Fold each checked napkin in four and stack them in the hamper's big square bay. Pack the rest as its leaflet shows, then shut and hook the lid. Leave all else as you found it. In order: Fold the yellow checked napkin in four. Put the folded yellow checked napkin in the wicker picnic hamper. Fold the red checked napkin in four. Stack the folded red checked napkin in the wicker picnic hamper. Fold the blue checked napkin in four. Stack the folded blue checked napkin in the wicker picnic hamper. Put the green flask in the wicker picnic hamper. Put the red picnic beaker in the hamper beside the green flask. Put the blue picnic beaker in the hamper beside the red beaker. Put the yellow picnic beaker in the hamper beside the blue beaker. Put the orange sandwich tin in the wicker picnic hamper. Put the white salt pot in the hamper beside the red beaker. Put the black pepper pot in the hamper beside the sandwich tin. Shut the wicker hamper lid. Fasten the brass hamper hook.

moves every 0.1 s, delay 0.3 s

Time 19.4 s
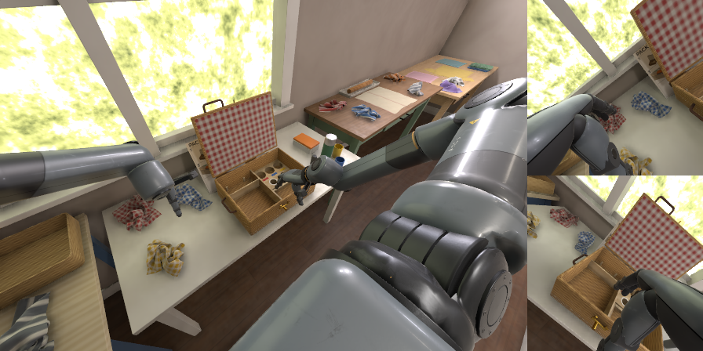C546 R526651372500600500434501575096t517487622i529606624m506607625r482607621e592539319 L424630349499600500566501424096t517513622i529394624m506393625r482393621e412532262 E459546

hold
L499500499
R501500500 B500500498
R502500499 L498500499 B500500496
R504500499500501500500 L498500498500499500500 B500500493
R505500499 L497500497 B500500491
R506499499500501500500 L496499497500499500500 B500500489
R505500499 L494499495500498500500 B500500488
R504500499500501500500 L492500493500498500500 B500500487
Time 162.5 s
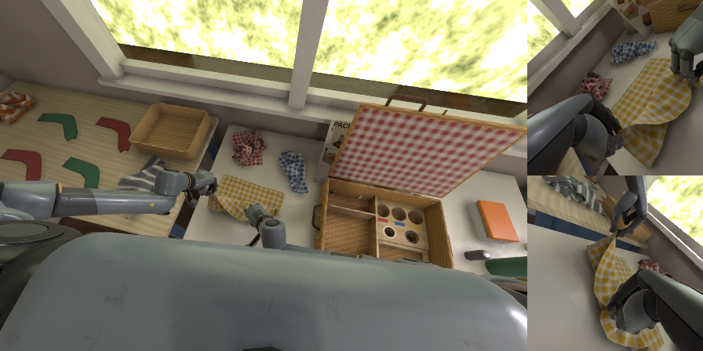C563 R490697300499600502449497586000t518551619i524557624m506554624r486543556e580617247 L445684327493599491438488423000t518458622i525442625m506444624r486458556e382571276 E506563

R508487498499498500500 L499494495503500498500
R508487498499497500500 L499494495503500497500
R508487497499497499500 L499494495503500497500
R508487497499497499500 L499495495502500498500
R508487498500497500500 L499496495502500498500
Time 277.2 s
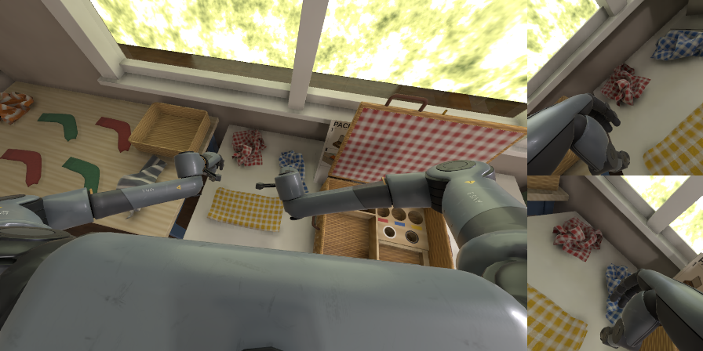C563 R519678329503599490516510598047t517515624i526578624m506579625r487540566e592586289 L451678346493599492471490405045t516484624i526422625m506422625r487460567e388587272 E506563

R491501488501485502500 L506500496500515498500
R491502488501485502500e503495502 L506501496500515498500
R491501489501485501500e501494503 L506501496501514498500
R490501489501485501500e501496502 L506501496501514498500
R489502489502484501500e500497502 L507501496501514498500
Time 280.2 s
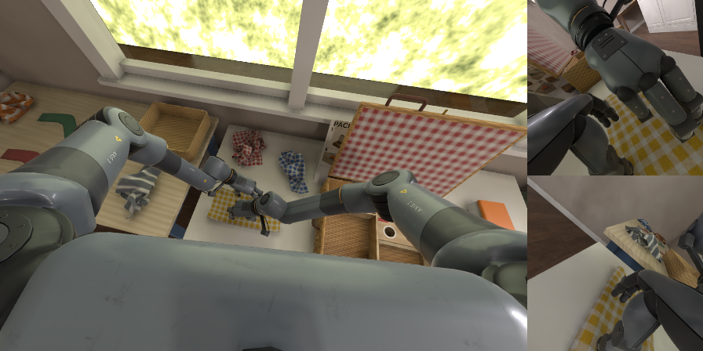C563 R478703304495600501402495519068t516505624i527589625m506589625r487540566e570598290 L483703330505600499402505520066t516495624i527412625m506411625r487460567e426579313 E506563

R500501501 L500501501
hold
hold
hold
R499502499 L501502500
R498504498 L501504501
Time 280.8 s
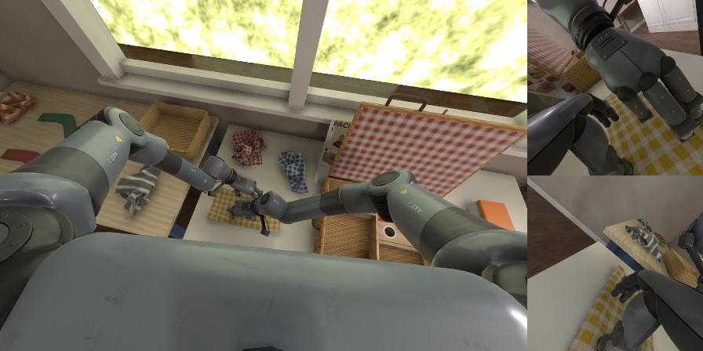C563 R478703305495600501402495519068t516505624i527589625m506589625r487540566e569598289 L483703331505600499402505520066t516495624i527412625m506411625r487460567e426579313 E506563

R498505497 L501505501
R498504498 L501505501
R499504499 L501505500
R500504500 L500504500
R500504500 L500504500
R500503500 L500504500
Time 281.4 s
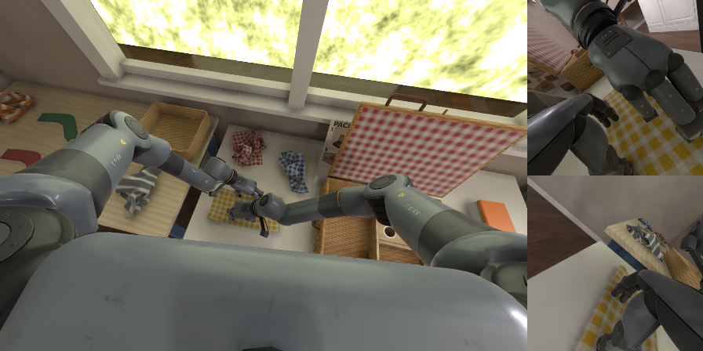C563 R477705304495600501402495519068t516505624i527589625m506589625r487540566e568600288 L484705331505600499402505520066t516495624i527412625m506411625r487460567e428581312 E506563

R500503500
hold
Rt501501500 L499504500t501500500
Rt502501500
R501502500t501503500m500497500 Lt501497500i500502500m500502500
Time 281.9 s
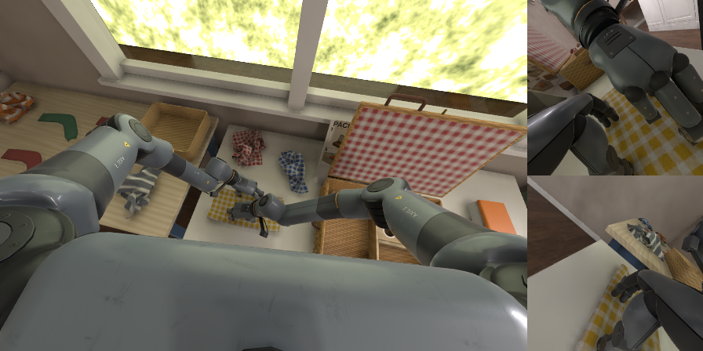C563 R477707304495600501402495519068t516504623i527589625m506589625r487540566e567601287 L484707332504600499402504520067t516496623i527412625m506411625r487460567e428582313 E506563

Ri500498499 Lt500495501i500501500
Lt500489500i500504500m500505499r500500498
Ri500501500 Lt500497500i500501500m500501500r500500499
Rt501512500i500498500m500495499r500500499 Lt500491500i500503500m500503500r500500499
Rt501519499i500494500m500492499r500500497 Lt500499500i500499500m500499500r500500501
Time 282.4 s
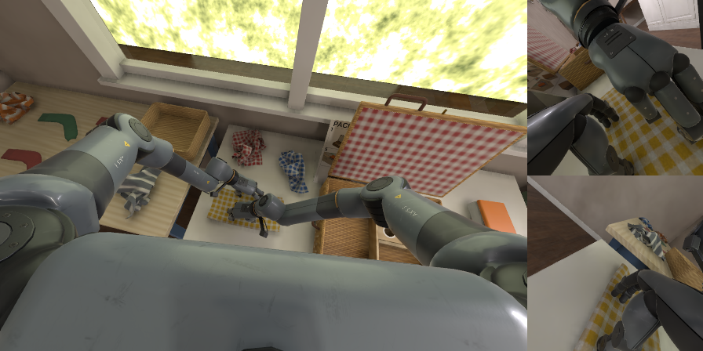C563 R477707304496600501402496519066t516505623i527588625m506587625r487540566e567601288 L484707332504600499402504520066t517495623i527413625m506413625r487460567e428582313 E506563

Rt502522499i499491500m500491499 Lt501496500i500502500m500502500
Rt502522498i499489500m500490499r500500497 Lt501494500
Rt501512499r500500497 Lt501487500i500505500m500505500r500500498
Rt500504500i500494500m500494500r500500497 Lt501480499i499508500m500508499r500500497
Rr500500497 Lt500497500i500500499m500499500r500500501
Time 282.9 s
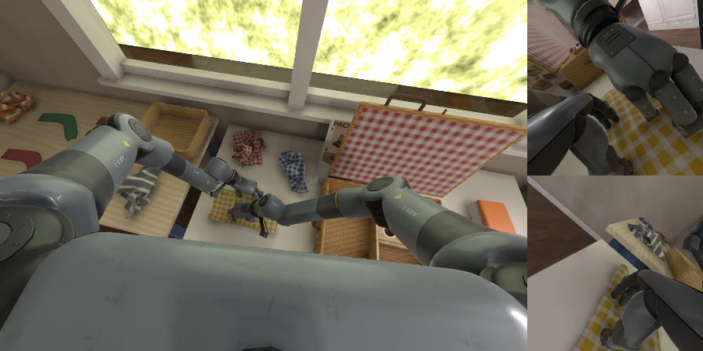C563 R477707304496600501402496519045t517519623i527582625m506579624r487540564e567601288 L484707332503600499402504520062t516494623i527415625m506415624r487460566e428582313 E506563

Rt500498501i500498500m500497501r500500497 Li500497500
Rt500498501r500501498 Lt501505501i500499500m500498501
Rt500494501i500501500m500502501r500500501 Li500501500
Rt499488501i500505500m500507500r500500505 Lt501503501m500502500
Rt499484501i501507500m500510500r500499506 Lt501504501
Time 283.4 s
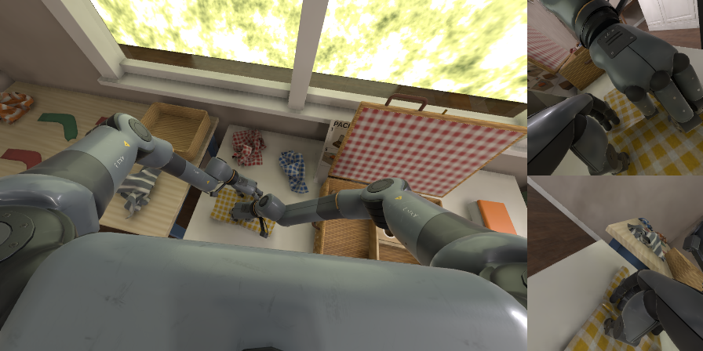C563 R477707304495600501402495519026t517530622i526573625m506570624r487540559e568602287 L484707332504600499402504520050t516485623i527418624m506418624r487460566e429582312 E506563

Rt499485501m500508500r500500506
Rt500487501 L498504499
Rt500489500
Rt500491500 Lt502505500
hold
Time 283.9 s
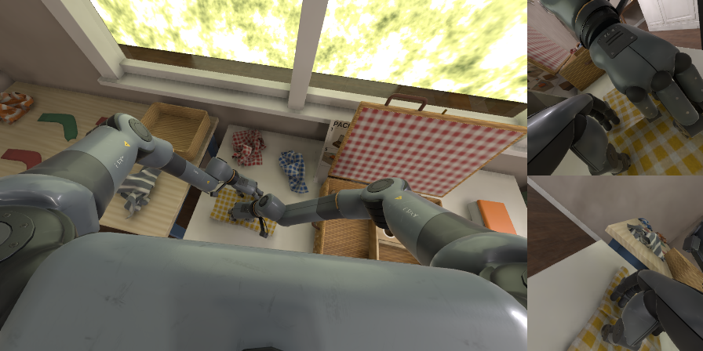C563 R477707304495600501402495519044t517519623i526579625m506579624r487540565e567601287 L484706332504600499402504520049t516485624i527419624m506419625r487460567e429582313 E506563

Rt500501500i500498500m500498500 Lt501500500i500503500m500503500
Rt501509500i500497500m500497500 Lt501496500i500502500m500502500
Rt501518499i499492500m500493499r500500497 Lt501487499i500506500m500506499r500500497
Rt502527496i499489499m500490498 Lt502478496i499510499m500510498
Rt501521496m500491498r500500497 Lt502482497i499508499m500508498r500500497
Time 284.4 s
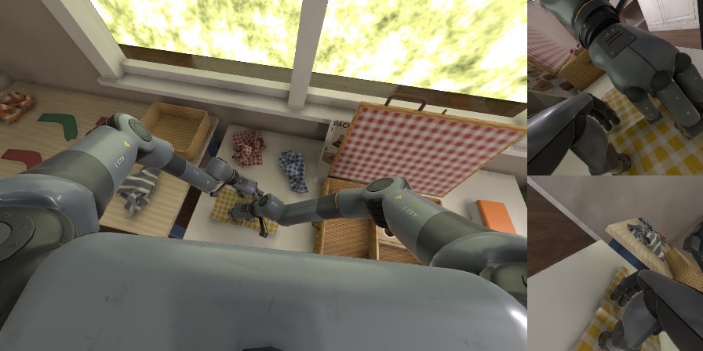C563 R477707304496600501402495519053t517511623i527580625m506580624r487540566e567601287 L484706332504600499402504520049t517486624i527420624m506420625r487460567e428582313 E506563

Rt501511498i499493499m500493499r500500497 Lt501486497i499508499m500508499r500500497
Rt500500501r500500497 Lt500497500m500504500r500500497
Rt499496502i500498500m500499501r500500497 Lt499502501i500502500m500502501r500500497
Rt499495502r500500497 Lt499504502m500501501r500500497
Rm500500501 Lt500504502i500500501m500500501
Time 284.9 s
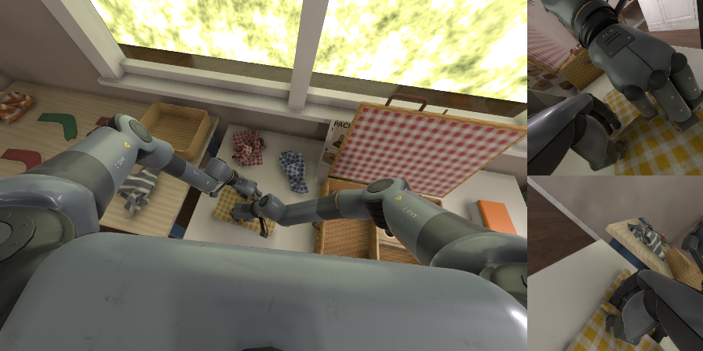C563 R477707304495600501402495519016t518536620i525568624m506568622r487540563e568602286 L484707331504600499402505520019t518466621i526430624m506431623r487460563e429582312 E506563

Rt500495502i500501501m500501501r500500501 Lt500506502i500499501m500499501r500500501
Rt500491502i500504501m500503501r500500505 Lt500509502i500497501m500496501r500500505
Rt499489502i501506501m500505501r500499506 Lt499512502i500496500m500495501r500501506
Rt499490501r500500506 Lt499512502i500496500r500500505
Rt499490501 Lt499512501r500500503
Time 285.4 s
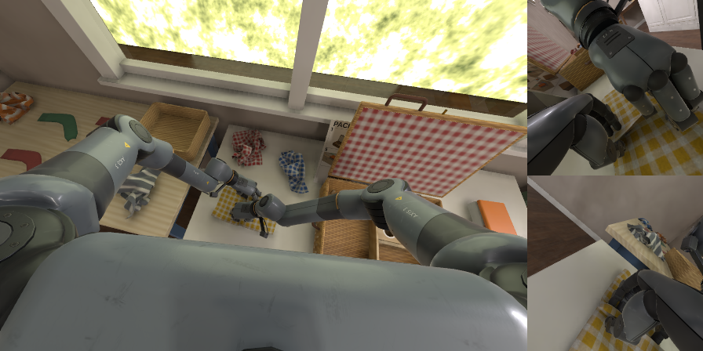C563 R477707304495600501402495519018t517532622i525566624m506567624r487540559e568602287 L484707331505600499402505520017t518467622i525432624m506433624r487460560e429582312 E506563

Rt500491501 Lt500511501
Lt500511501
Rt500493500 Lt500510501
hold
Lt500508501
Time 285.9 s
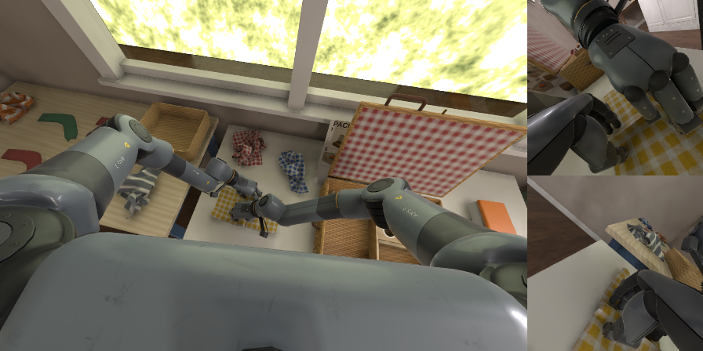C563 R477707304495600501402495519032t517523623i526572625m506572625r487540567e567601287 L484707331505600499402505520031t517476623i526428624m506428625r487460566e428582312 E506563

hold
Rt500497501 Lt500500501i500501500m500501500
Lt501494500i500503500m500503499r500499498
Rt500498501 L498504500500500503500t501490499i500505500m500505499r500500497
R500503501500500499500 L500504500501500505500
R501503501t500499501 Lt500495500r500500497
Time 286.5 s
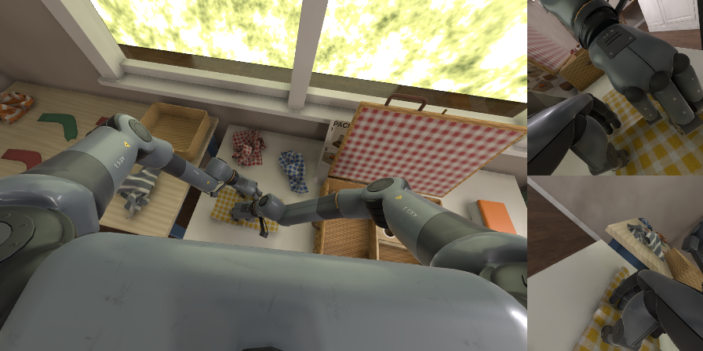C563 R477707304495600501402495519036t517519623i526572625m506572625r487540567e567601287 L484707331505600499402505520035t517480623i526428624m506428625r487460567e428582312 E506563

L500503500500500501500t500499500m500502500r500500497
Rt500502500i500497500m500498500
Rt500506499i500496499 Lt500502500m500500501r500501500
Rt501515497i499492498m500493498r500500498 Lt500503501i500498500m500498501r500500503
Rt502522495i499490498m500490497r500500497 Lt500504501m500497501r500500505
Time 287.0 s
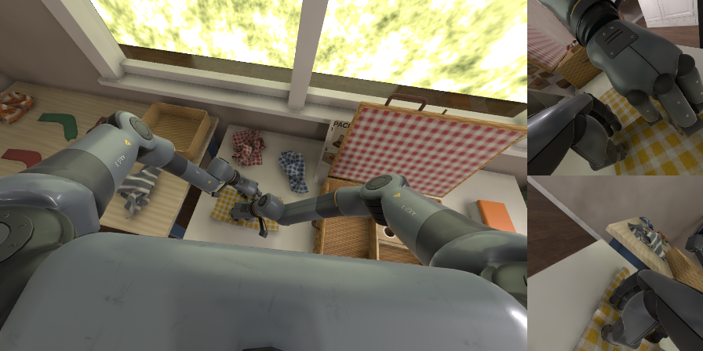C563 R477707304497600501402497519036t517520624i526572625m506572625r487540567e567600289 L484707331500600500402500520021t517471623i525433624m506433623r487460562e429581313 E506563

Rt502516496m500493498 Li500497501
Rt500505499i500497500r500500497 Lt500504501m500497501
Rt499497501m500500501r500500497 Lt499505501i500497501m500497501
Rt499495502r500500497 Lm500497501
Rt500495502i500501501m500501501 L499503500t499500500i500500501m500501500
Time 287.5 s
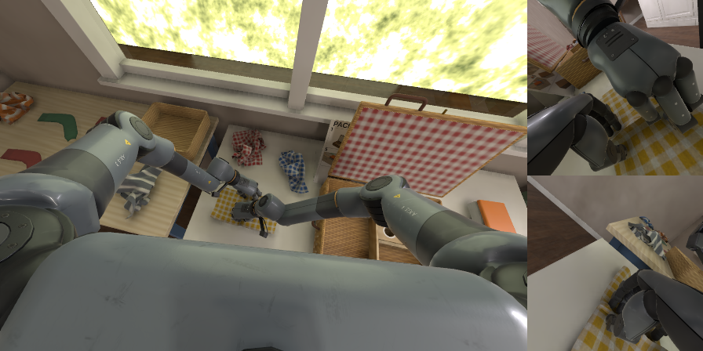C563 R477707304497600501402497519007t518538620i525562623m506562622r487540564e567601288 L484707331500600500402500520023t517473623i525432624m506433624r487460566e429581313 E506563

Rt500495502i500502501m500501501r500500501 Lt500495499i500502500
Rt500494502i500503501m500503501r500500504 Lt501489498i500505499m500504499r500500498
Rt499493502i500504501m500504501r500500505 Lt502485496i499507498m500506498r500500497
Rt499493502r500500504 Lt501490498
Rt499492501 Lt500497500i500502500m500502500r500500497
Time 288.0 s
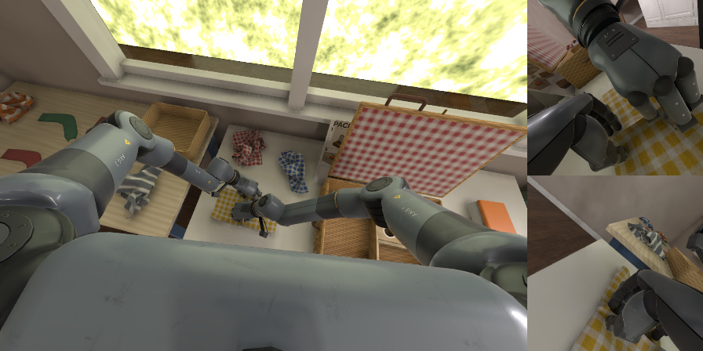C563 R477707304496600501402496519011t517535622i525562624m506563623r487540561e567601288 L484707331500600500402500520026t517475624i525433625m506432624r487460566e429581313 E506563

Rt499492501i500501500 Lt499503502r500500497
Rt499492501 Lt499504501m500499501
Rt500499500i500498499 Lt500501500i500501500m500501500r500500497
Rt501506499i500495499m500497499r500500499 Lt500501500r500499498
Rt501514497i499492498m500494498r500500497 Lt500501501i500500501m500500501
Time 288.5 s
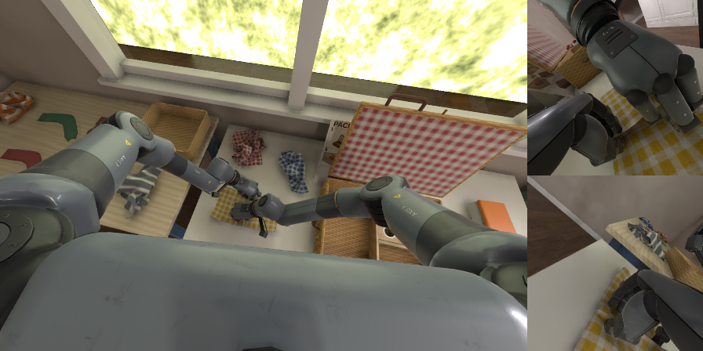C563 R477707304496600501402496519021t517529623i525566625m506567624r487540566e567601288 L484707331500600500402500520008t518462622i525439623m506437623r487460562e429581313 E506563

Rt502520494i499490497m500491497 Lt500502501r500499500
Rt502521493i499490497m500491497r500500497 Lt500499500m500500501r500499501
Rt502518492i499490497m500491497r500500497 Lt501492498i500504499m500504499
Rt502515494i499491498r500500497 Lt501488496i500506498m500506498r500499499
Rt503521490i499487495m500490496r500500497 Lt502481493i499510497m500510496
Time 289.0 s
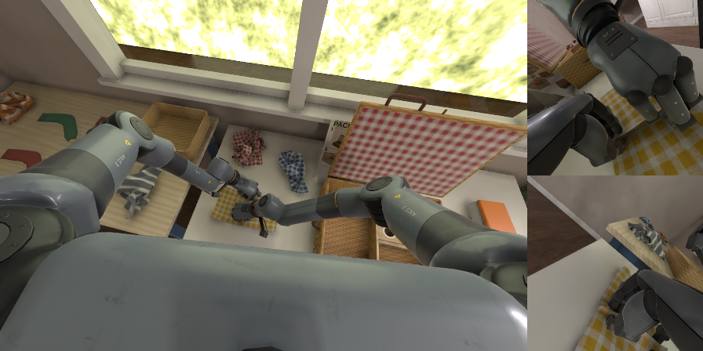C563 R477707304497600501402496519003t518540621i525558623m506561622r487540564e567601288 L484707331500600500402500520009t517464622i525440624m506438624r487459559e429581313 E506563

Rr500500497 Lt502480491i499512496m500511496r500500498
Rt503520491i499487495 Lr500500498
Rt502517493i499488496m500492497r500501498 Lt502482492
Rt502515494i499490497m500493498 Lt502484493i499511496m500509496r500499499
Rt502514495m500494498r500501499 Lt502487495i499510497m500508497
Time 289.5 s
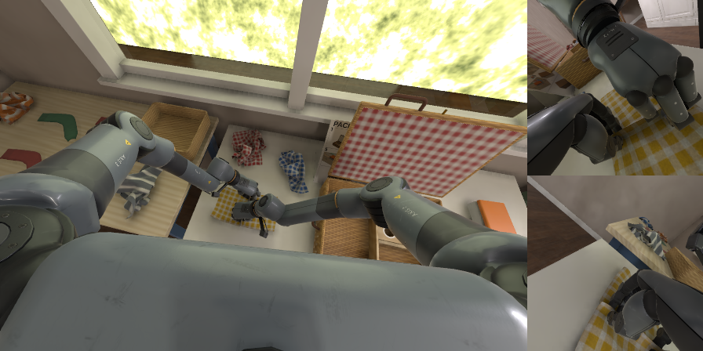C563 R477707304496600501402496519000t517542621i525558624m506557622r487540559e567601287 L484707331500600500402500520000t517458621i525441624m506441623r487458559e429581313 E506563

Rt501512496i499491497m500495498r500501499 Lt501489496i499509497m500507497
Rt502520491i499487495m500491496r500502499 Lt503481491i499513495m500511495
Rt504526487i499484493m500488494 Lt503475488i499516494m500514494
Rt504527486i499483493 Lt504475487m500514493
Rm500488494 Li499516493
Lt504474487i499517493m500514493
Rm500487494
Rt504527486
Lm500515493
Ri499482493 Lt504474487
R500500500 L499502500
R499498500499500499500t504528486 L499500500
R499496501 L499498500t504473486m500515492
R499494501500500498500m500487493 L500496501i499518493
R499493500500500498500i498482492 L500493500
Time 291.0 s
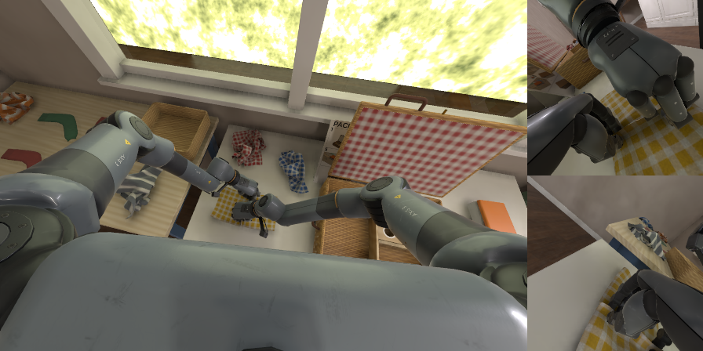C563 R477707304496600501402496519000t517541622i524557624m506556623r486543557e567601288 L484707331500600500402500520000t518458621i525442624m506443624r486457557e429581313 E506563

R499491500 L500491500
R500490500500500499500 L500490500
R500488500 L501488500
R500485500 L500485500
R500482500e499480515 L500482500
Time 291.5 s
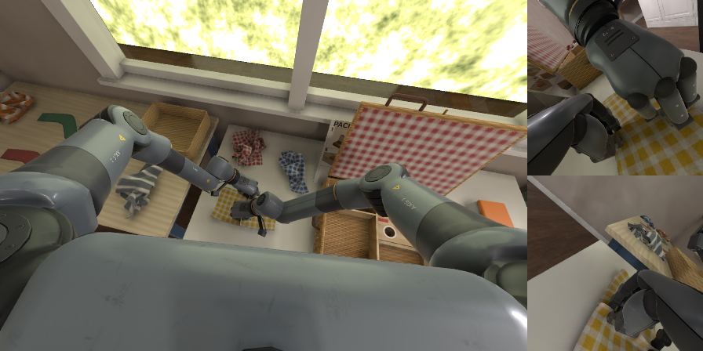C563 R477704304499600500402499519000t517541622i524558625m506556623r486543557e566596292 L484704331500600500402500520000t518458621i524442625m506443624r486457557e428578314 E506563

R500480500e498477516 L500480500
R500479500e500478514 L501479500
R500478500499500499500e501478513 L500477500
R500477500e501478512 L500476500
R500477499500500500500e501478511 L500477500
